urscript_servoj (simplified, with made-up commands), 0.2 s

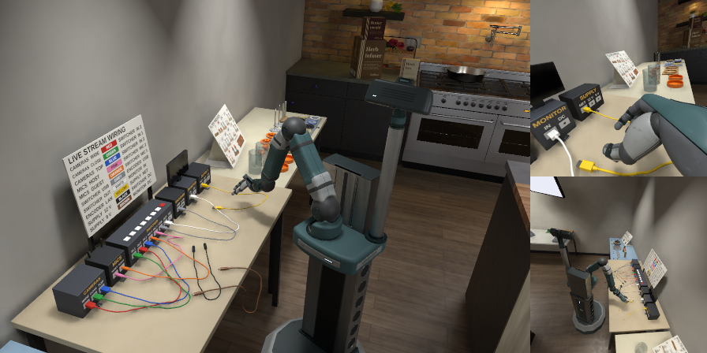R joints 96 32 129 -41 63, 34 -566 956, 47 -61 -63, -79 -62 1, 17, tips 15 24 124, 15 69 125, 6 43 74. Torso joints 647. Base. Camera 1269 814 2043, -64 -61 -48, -70 71 3
servoj([1.6820, 0.5606, 2.2458, -0.7120, 1.1041])
rq_move(209)
set_thumb([0.015, 0.024, 0.124])
set_index([0.015, 0.069, 0.125])
set_middle([0.006, 0.043, 0.074])
set_torso([0.647])
set_base([0.000, 0.000, 0.0000])

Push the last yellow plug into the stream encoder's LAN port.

servoj([1.6566, 0.6974, 2.2290, -0.8705, 1.1503])
rq_move(208)
set_index([0.015, 0.070, 0.125])
set_middle([0.006, 0.043, 0.073])
set_base([0.000, 0.000, -0.0003])
